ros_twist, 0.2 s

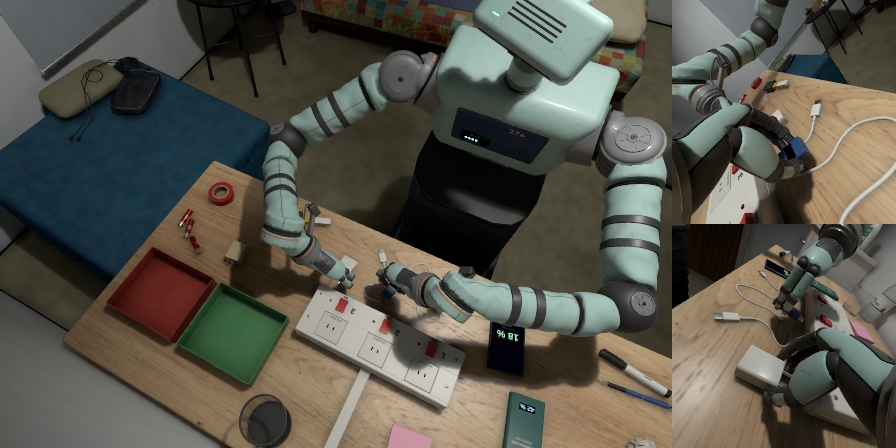R 513 -191 18, -25 6 -97, 24 97 0, 28, tips 12 18 104, 20 61 106, 5 56 104. L 491 -72 41, -6 -13 -99, 17 98 -14, 19, tips 13 -22 104, 20 -53 105, 6 -54 105. Camera 856 -23 881, -45 -23 -86, -46 89 0

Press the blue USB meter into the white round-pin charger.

right_twist: {linear: {x: -0.001, y: -0.002, z: 0.022}, angular: {x: -0.03, y: 0.04, z: -0.04}}
right_gripper: {position: 0.013}
right_thumb: {thumb_x: 0.000, thumb_y: 0.000, thumb_z: 0.000}
right_index: {index_x: 0.000, index_y: 0.000, index_z: 0.000}
right_middle: {middle_x: 0.000, middle_y: 0.000, middle_z: 0.000}
left_twist: {linear: {x: -0.131, y: -0.098, z: 0.058}, angular: {x: 0.08, y: -0.28, z: 0.16}}
left_gripper: {position: 0.004}
left_thumb: {thumb_x: 0.000, thumb_y: 0.000, thumb_z: 0.000}
left_index: {index_x: 0.000, index_y: 0.000, index_z: 0.000}
left_middle: {middle_x: 0.000, middle_y: 0.000, middle_z: 0.000}
